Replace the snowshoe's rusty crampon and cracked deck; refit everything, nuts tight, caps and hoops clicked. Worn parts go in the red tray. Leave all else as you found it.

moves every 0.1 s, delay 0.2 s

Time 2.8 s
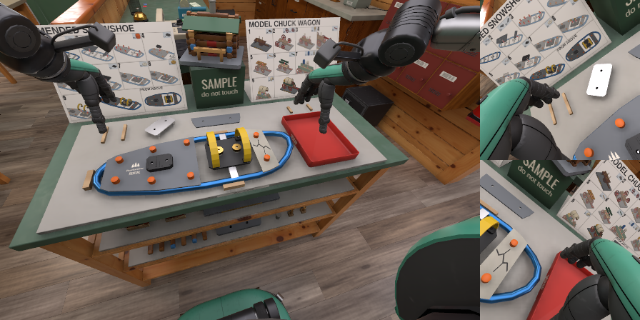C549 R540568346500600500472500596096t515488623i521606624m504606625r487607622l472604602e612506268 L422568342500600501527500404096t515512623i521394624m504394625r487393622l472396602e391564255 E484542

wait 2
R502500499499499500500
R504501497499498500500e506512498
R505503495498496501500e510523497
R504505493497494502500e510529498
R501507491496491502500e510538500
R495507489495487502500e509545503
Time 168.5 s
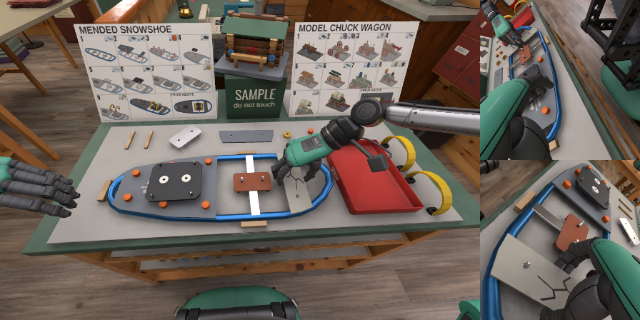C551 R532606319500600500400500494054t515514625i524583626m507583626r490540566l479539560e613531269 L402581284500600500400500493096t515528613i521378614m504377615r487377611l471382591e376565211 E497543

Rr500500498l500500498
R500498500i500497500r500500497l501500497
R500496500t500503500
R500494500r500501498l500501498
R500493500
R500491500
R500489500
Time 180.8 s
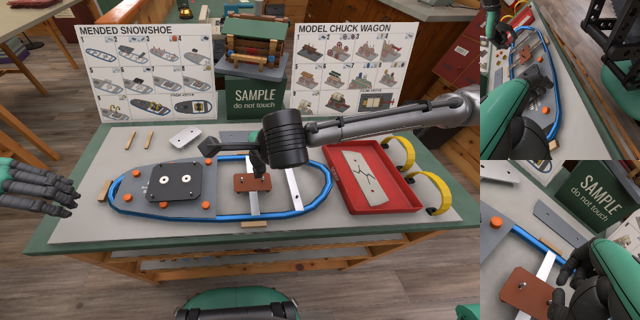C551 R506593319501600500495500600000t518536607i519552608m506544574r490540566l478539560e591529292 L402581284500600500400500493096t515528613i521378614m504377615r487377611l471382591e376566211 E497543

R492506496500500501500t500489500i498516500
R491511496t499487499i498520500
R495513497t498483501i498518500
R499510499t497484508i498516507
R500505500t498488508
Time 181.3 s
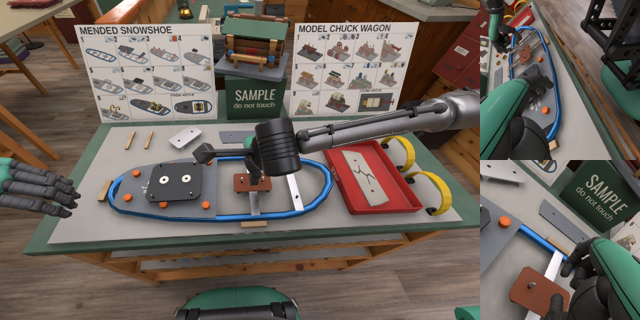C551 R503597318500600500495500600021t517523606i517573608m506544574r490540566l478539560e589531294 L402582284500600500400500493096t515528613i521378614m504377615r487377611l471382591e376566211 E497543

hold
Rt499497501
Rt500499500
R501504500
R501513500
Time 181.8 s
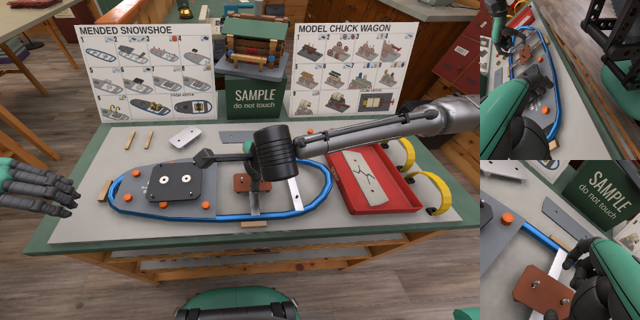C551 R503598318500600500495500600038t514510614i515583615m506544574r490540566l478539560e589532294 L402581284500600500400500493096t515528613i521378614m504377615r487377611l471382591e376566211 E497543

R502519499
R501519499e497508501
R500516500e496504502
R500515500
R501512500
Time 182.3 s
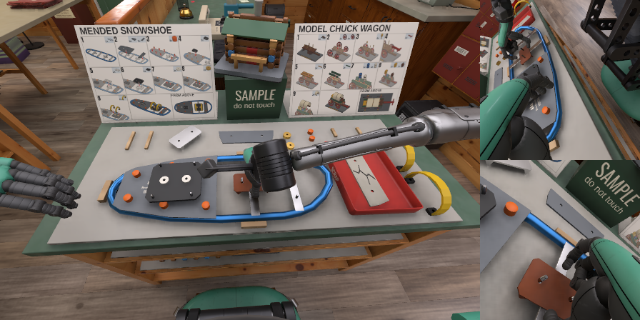C551 R503606318500600500495500600038t515510614i515583615m506544574r490540566l478539560e588535294 L402582284500600500400500493096t515528613i521378614m504377615r487377611l471382591e376566211 E497543

R501509499500500499500
Rt501500501
Ri500500501
R502509500
Rt502505494i501495493
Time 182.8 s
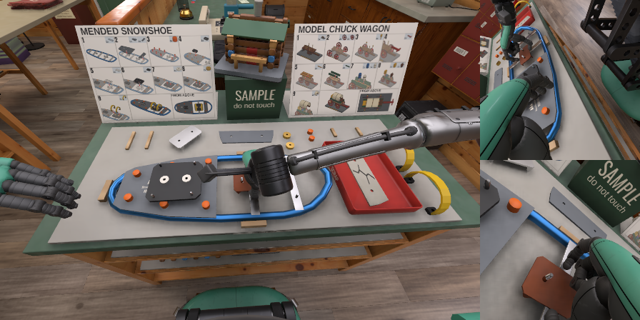C551 R503607318500600501494499600038t514511613i515583614m506544574r490540566l478539560e587536295 L402582285500600500400500493096t515528613i521378614m504377615r487377611l471382591e376566211 E497543

hold
Rt501505495i501494495
Rt501505498i500500502
Rt500505500i500495500m500500499r500500499l501500499
Rm500500498r500501498l501500498
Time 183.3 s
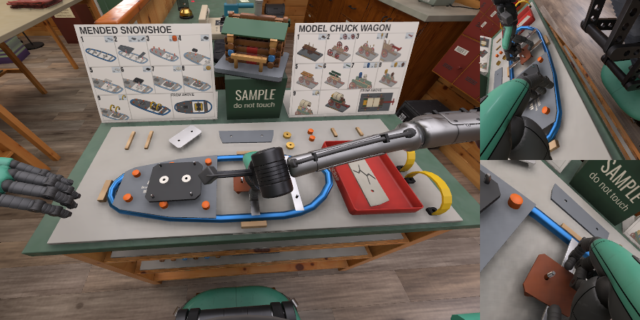C551 R503608317500600500494500600032t516515607i516580608m506544574r490540566l478539560e587536295 L402581284500600500400500493096t515528613i521378614m504377615r487377611l471382591e376566211 E497543

R500502501i501494499m500500497r500500497
R500499501r500501498l500501498
R500497500
R500494500
R500492500
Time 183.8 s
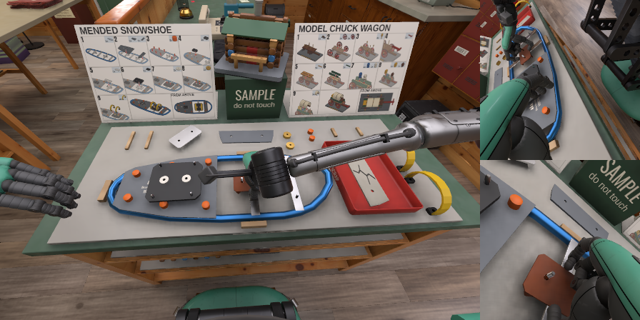C551 R503608317501600500494500600031t516515608i516579608m506544571r490541563l479540557e587536295 L402581284500600500400500493096t515528613i521378614m504377615r487377611l471382591e376566211 E497543

R500492500t500506499i500494499m500500498r500500498l500500499
R501492500i501493498l500500498
R500491500t500507498i501492498m500500498r500500498
R500489500
R500488500t500509498i501491498m500500498r500501499l501500499
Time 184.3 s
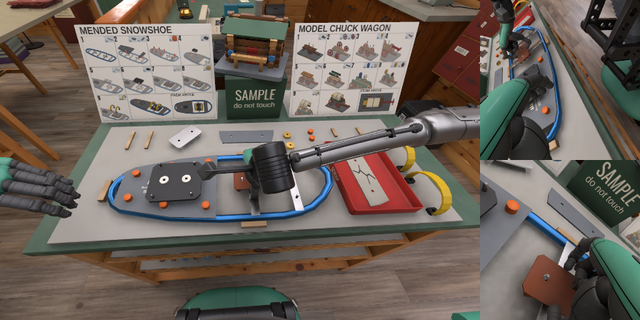C551 R503604318501600500494500600031t516515608i516579609m506544569r490541561l478540555e588534294 L402581284500600500400500493096t515528613i521378614m504377615r487377611l471382591e376566211 E497543

R500488500
R500488499t500510498i501489497m500500498r500501498l500501499
R500490499
R500494500t501511497i502488496m500500499l500501499
hold
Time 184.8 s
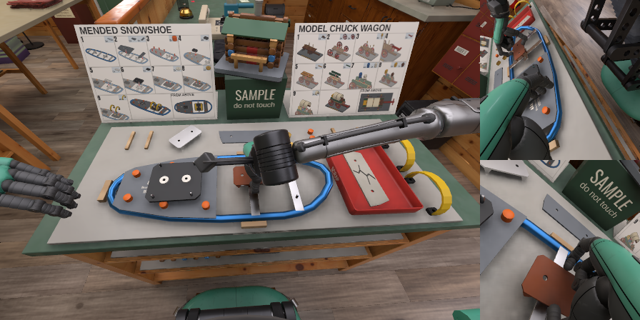C551 R503598317501600500494500600031t516515608i516579609m506544567r490542559l478541554e589532294 L402581284500600500400500493096t515528613i521378614m504377615r487377611l471382591e376566211 E497543

Rt500513497i502487496m500501499r500500499l500500499
hold
R502492501t499514496i502485495m500500498r500501498l500500499
R506479503e509487494
R518472508500500501500t500515496i502484495m500500498l500501499e520484485
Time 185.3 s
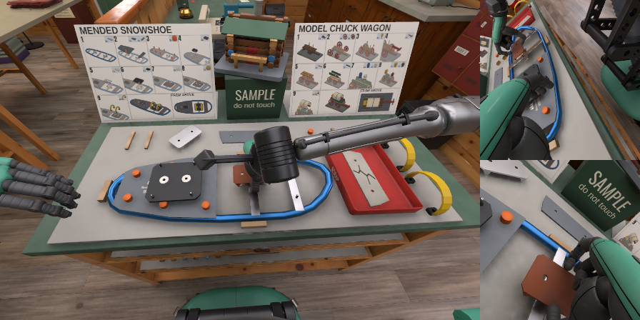C551 R504597318501600500494500600031t516516608i516579609m506545565r490542558l478541553e589532293 L402581284500600500400500493096t515528613i521378614m504377615r487377611l471382591e376566211 E497543

R535476514e534489473
R549486518499501500500e545498463
R555491519e544502457
R556497517e541505454
R557501513500500500500e536508451
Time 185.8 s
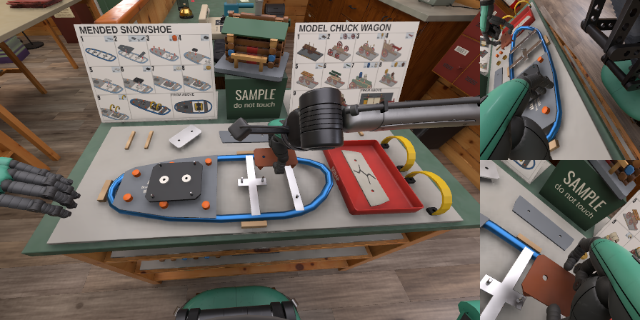C551 R522588325500600500495500600031t516516608i516579609m506545563r490543557l478542552e606528279 L402581284500600500400500493096t515528613i521378614m504377615r487377611l471382591e376566211 E497543

R557503510t500516496r499500499l501500499e532509449
R558503508e525510449
R558507504500501500500e521511449
R558509500
R557512497
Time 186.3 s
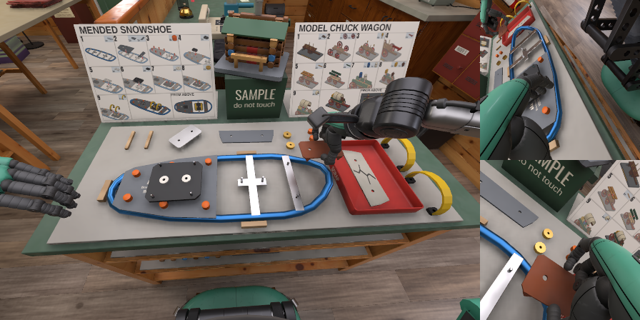C551 R552589330500600500495500600031t516516608i516579609m506545563r490543556l478542551e621533253 L402581284500600500400500493096t515528613i521378614m504377615r487377611l471382591e376566211 E497543

R556513495500500500500
R553514493
R547515491
R534512493
R516506496
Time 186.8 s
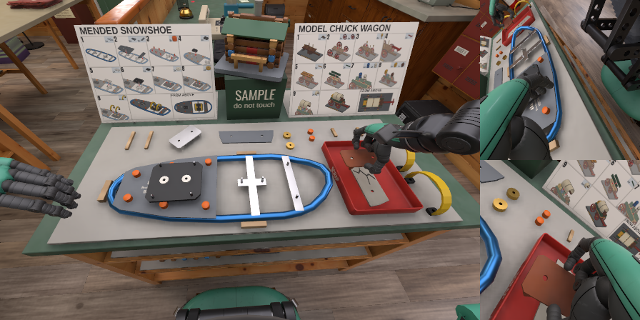C551 R579597327500600500495500600031t516516609i516579609m506545563r489543556l478542551e624536230 L402581284500600500400500493096t515528613i521378614m504377615r487377611l471382591e376566211 E497543

hold
hold
hold
hold
R499509502
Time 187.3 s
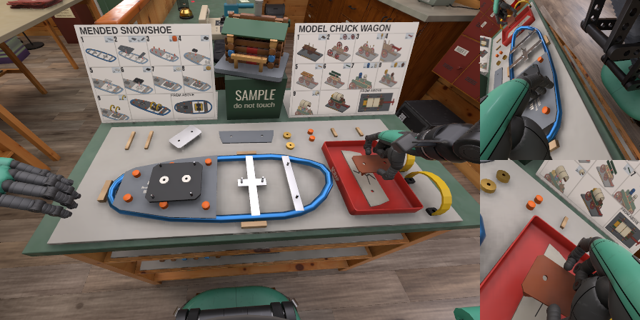C551 R584598326500600500495500600031t516516609i516579609m506545563r489543556l478542551e624537227 L402582284500600500400500493096t515528613i521378614m504377615r487377611l471382591e376566211 E497543

R498519503500501501500
R498524502
R500521501
R500517500
R500512499
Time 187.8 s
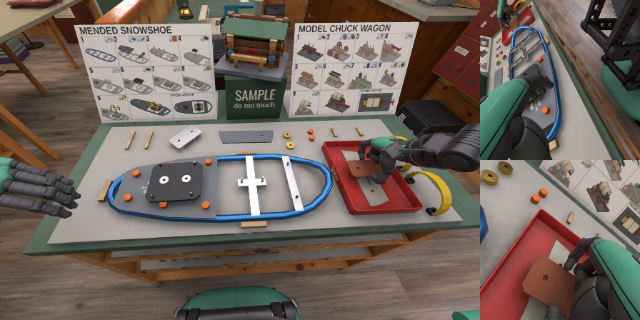C551 R583607327499600499496500600031t516516609i516579609m506545563r489543556l478542551e624536231 L402582284500600500400500493096t515528613i521378614m504377615r487377611l471382591e376566211 E497543

R500507499
hold
hold
hold
R501506499499499500500t500508498i501491498
Rt500501500i500500501
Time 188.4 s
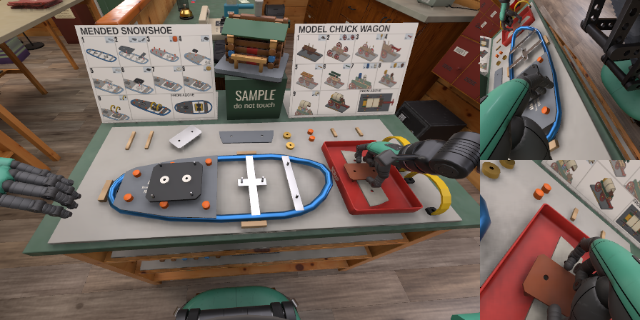C551 R583609328499600501496499600032t516516608i516580608m506545563r489543556l478542551e624537232 L402582284500600500400500493096t515528613i521378614m504377615r487377611l471382591e376566211 E497543

R501506499499498500500t500499502i500501502
Rt499498503i499502504
R501505500499499500500t499498504i499502505
R500500500500499500500t499498505i500502505
R500489499500501500500t499493511i500505512m500499504r500499502l500498502e499502495
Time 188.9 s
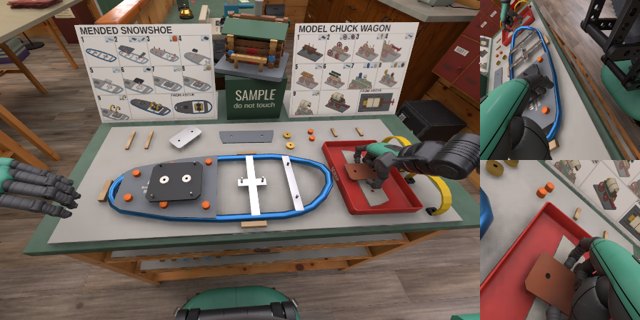C551 R583610327499600500494500600035t515513611i515582611m506545563r489543556l478542551e624536232 L402581284500600500400500493096t515528613i521378614m504377615r487377611l471382591e376566211 E497543

R500479499500502500500t499492510i501506511m500500506r500498506l501498503e499503493
R500472501500502500500t500495506i501505507m500500506l501498506e500502492
R496471502t500499501i500501501m500500506e500500498
R480473510t501500500i500500499m500499505r500500502
R462475518r500500502l500500502
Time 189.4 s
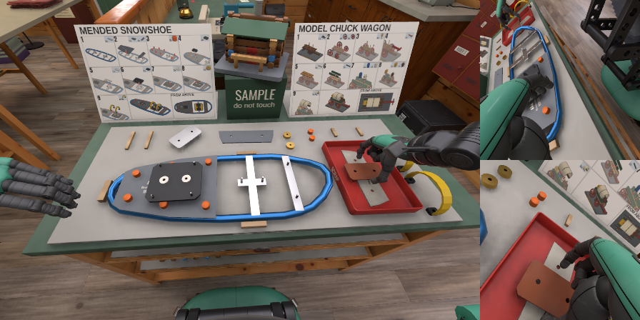C551 R583600327499600500496500600046t514506622i515589624m506544570r490541562l479539556e624537229 L402581284500600500400500493096t515528613i521378614m504377615r487377611l471382591e376566211 E497543

R448482526499501500500t499500500i500500499
R442490528t500500499m500500501r500500502l500500502
R439496529t500500499r500500502
R440499528t501500500e474488565
R440500529501500499500e466488564
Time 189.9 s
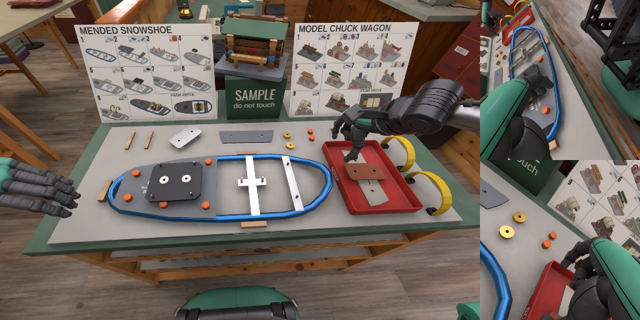C551 R557592339499600499497501600045t515506621i515588622m506543574r490541565l478539559e620533256 L402581284500600500400500493096t515528613i521378614m504377615r487377611l471382591e376566211 E497543

R440502529e462491559
R439506528501500500500e457497554
R440509528e452500549
R440509529t499500500e449502543
R442512527e447506537
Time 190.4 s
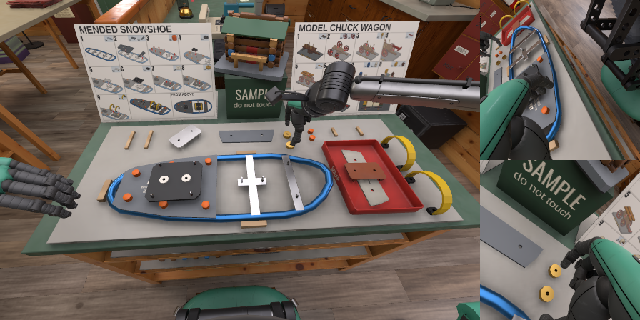C551 R526594354500600499497501600045t515506621i515589622m506543574r490541566l478539559e599529286 L402581284500600500400500493096t515528613i521378614m504377615r487377611l471382591e376565211 E497543

R449514524t499500500e450509529
R458513520t500499500
R476509512
hold
Rt499500500
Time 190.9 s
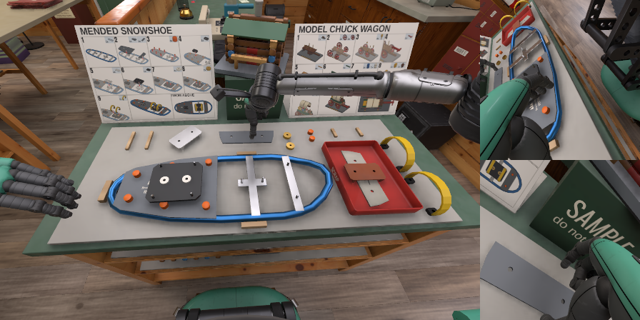C551 R502601365500600499497501600046t515505622i515589622m506543574r490541566l478539559e577533299 L402582284500600500400500493096t515528613i521378614m504377615r487377611l471382591e376566211 E497543

hold
R501500500t501500500
Rt501500500
R499505500t501503499i500498500
R497515500501500499500t500507499i500494500m500500499r500500499l501500499
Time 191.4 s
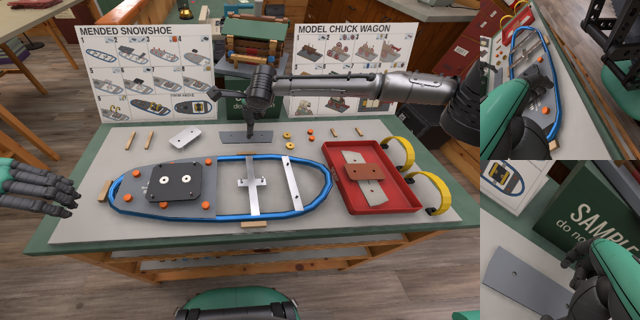C551 R502601365499600500497500600046t515505622i515589622m506543574r490541566l478539559e577533300 L402582284500600500400500493096t515528613i521378614m504377615r487377611l471382591e376566211 E497543

R496521499t500503499i500498500m500501500r500499500l501500500
R497522499t498499499i500501498
R499519500t498497499i500502498m500500501r500500501
R500518500
R500513500e497503501
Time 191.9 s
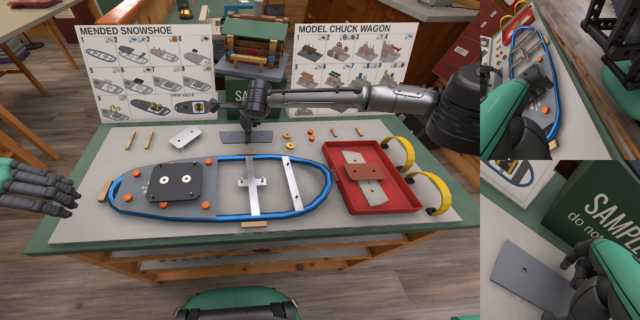C551 R501610365500600500497500600042t514508620i515586621m506544574r490540566l479539559e574538300 L402582284500600500400500493096t515528613i521378614m504377615r487377611l471382591e376566211 E497543

R501513499
hold
Rt502499500
Rt503499500
Rt504504494i500495493
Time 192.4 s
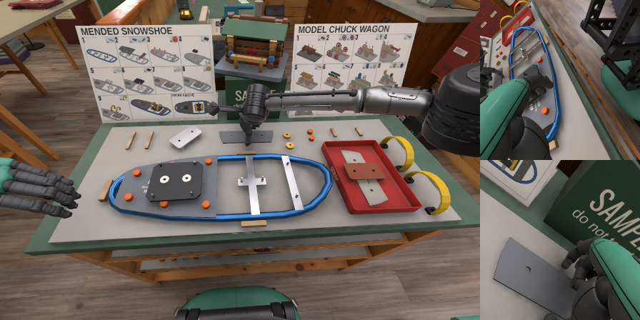C551 R501610366500600500497500600043t511508619i515587620m506544575r490540566l479539559e573538301 L402582285500600500400500493096t515528613i521378614m504377615r487377611l471382591e376566212 E497543

Rt503505493
Rt503505492i500494492
Rt503505493i501496493
Rt502505495i501495495
Rt502505497i501495498
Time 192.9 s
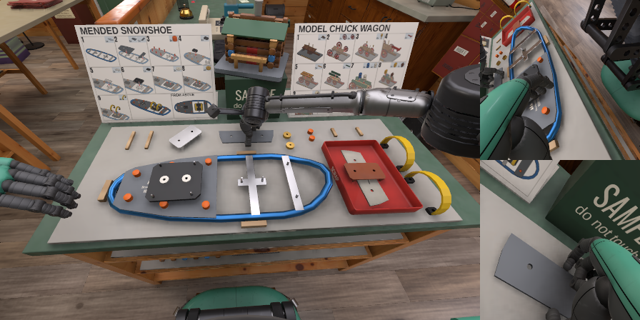C551 R501613365500600500497500600034t514513609i515580610m506544575r490540566l479539559e573538301 L402581284500600500400500493096t515528613i521378614m504377615r487377611l471382591e376566211 E497543

Rt500503500i500496501m500500499
Rt500504500i501495500m500500497r500500498l500500499
R500500500r500500497l500500498
R500497500m500500497
R500494499l500500498
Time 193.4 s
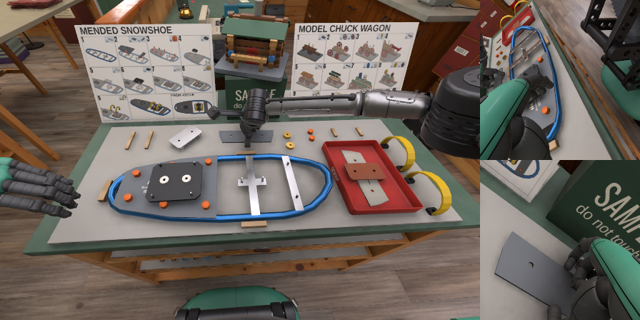C551 R501613366500600501497499600031t516515608i516580609m506544572r490540564l479539558e573539301 L402581284500600500400500493096t515528613i521378614m504377615r487377611l471382591e376566211 E497543

R500491500
R500490500t500505499i500494499m500500499r500501498
R500489500
R500488500t500506499i501492498m500500498r500501498l500501498
R500487500
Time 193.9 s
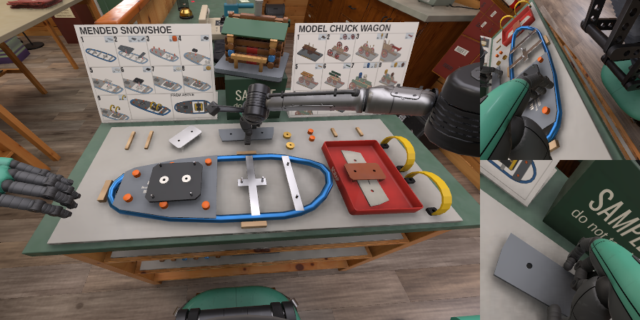C551 R501609365500600500497500600031t516515608i516579609m506544570r490541562l478539557e574537300 L402581284500600500400500493096t515528613i521378614m504377615r487377611l471382591e376566211 E497543

R500483500t500508499i501491498m500500498r500500499
R500477499
R500476498500497500500t500510498i501490497m500500498r500500499l501500499
R501481497500490500500e510488496
R503486495500485500500t500511497i502489497r500501498l500500499
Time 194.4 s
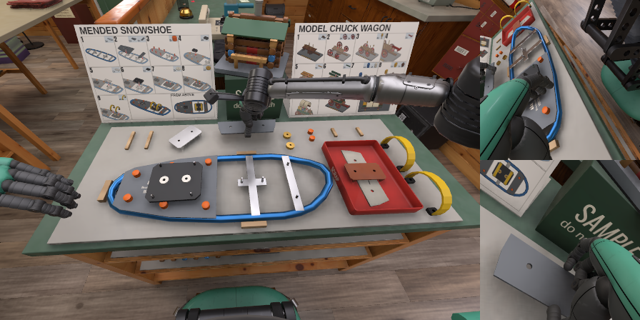C551 R501600365500600501496499600031t516515608i516579609m506544568r490541560l478540555e576533300 L402581284500600500400500493096t515528613i521378614m504377615r487377611l471382591e376566211 E497543

R506489492500482500500
R507491487499482500500t500513497i502487496m500501498r500501498l500501499
R508491484499482500500
R509491481500481500500
R511492479500481500500t500514497i502485496m500500499r500500499l500500499
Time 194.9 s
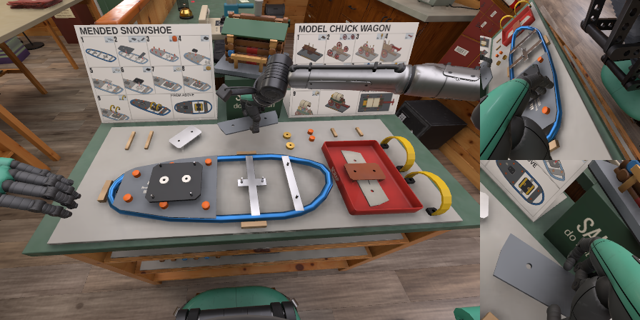C551 R504594360500600501466500594032t516515608i516579609m506545565r490542558l478541553e585530295 L402582284500600500400500493096t515528613i521378614m504377615r487377611l471382591e376566211 E497543

R513492477499482500500t500515496i502484495m500500499
R513492475499482501500e523495483
R514493473499481501500t501516496m500500499r500501499l500501499
R514494472499481500500
R515495472499482500500
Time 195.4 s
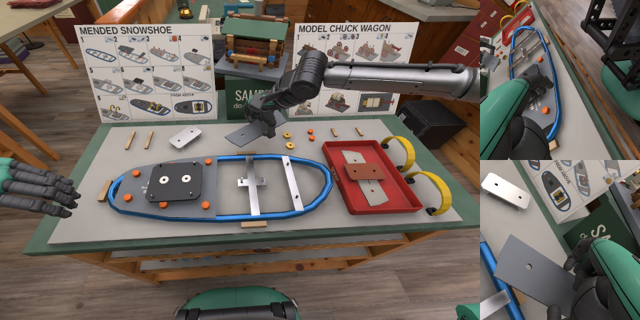C551 R510590348500600501437499578032t515515609i516579609m506545564r490542557l478541552e598528286 L402581284500600500400500493096t515528613i521378614m504377615r487377611l471382591e376566211 E497543

R515495472499482500500
R515496472499481500500
R514497472499481500500
R514499473499482500500
R513499475499482500500
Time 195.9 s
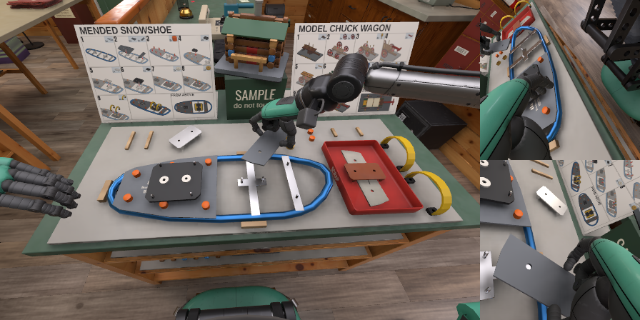C551 R517587333500600501415499553032t515515609i516579609m506545563r490543556l478542551e609530276 L402581284500600500400500493096t515528613i521378614m504377615r487377611l471382591e376566211 E497543

R512500477499481500500
R511501478498481500500
R510503481498481500500
R508503485499482500500e503500495
R506506488499482500500
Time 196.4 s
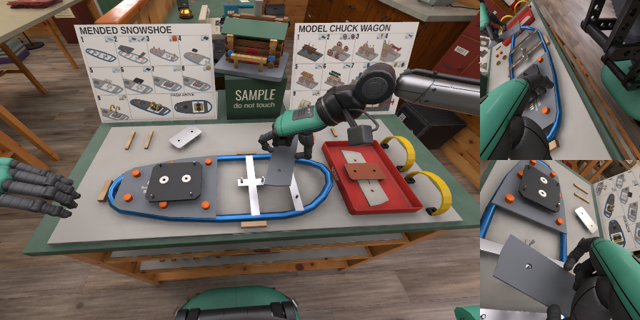C551 R523588322500600501403500522032t515515609i516579609m506545563r490543556l478542551e614532268 L402581284500600500400500493096t515528613i521378614m504377615r487377611l471382591e376566211 E497543

R505508491499481500500
R503512495499485500500
R501515498500492499500
R501514499500497499500
R501508500
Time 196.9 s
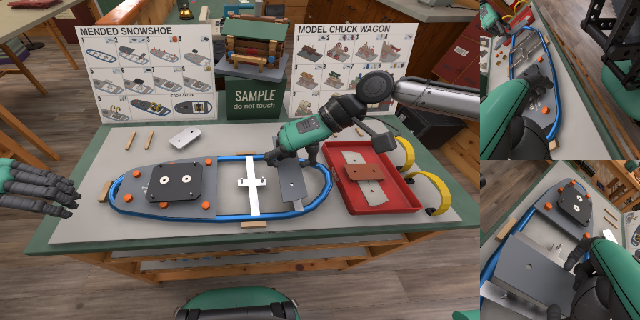C551 R526593318500600500400500496032t515515609i516579609m506545563r490543556l478542551e613534269 L402582284500600500400500493096t515528613i521378614m504377615r487377611l471382591e376566211 E497543

hold
hold
hold
R505507501499500500500
R511514501498499500500
R515519502497499500500
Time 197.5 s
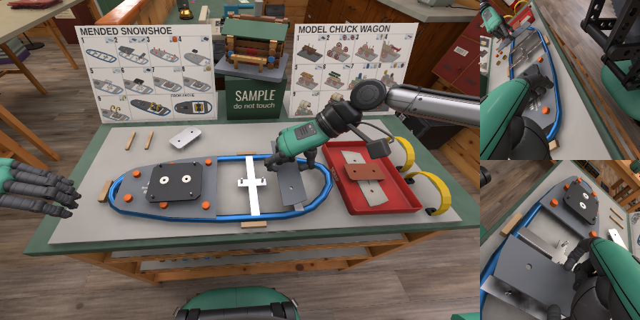C551 R526596318500600500400500495032t515515609i516579609m506545563r490543556l478542551e613535270 L402582284500600500400500493096t515528613i521378614m504377615r487377611l471382591e376566211 E497543

R514518502497499500500
R509515501
R503511500499500500500
R500509500
R500508500
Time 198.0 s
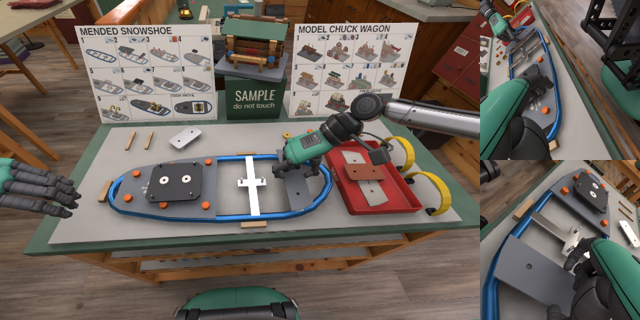C551 R532604319500600496400500494032t515515609i516579609m506545563r490543556l478542551e613538269 L402582284500600500400500493096t515528613i521378614m504377615r487377611l471382591e376566211 E497543

R500509500
R500508500t499516495r500500499e499500502
R500505500e499498502
hold
hold
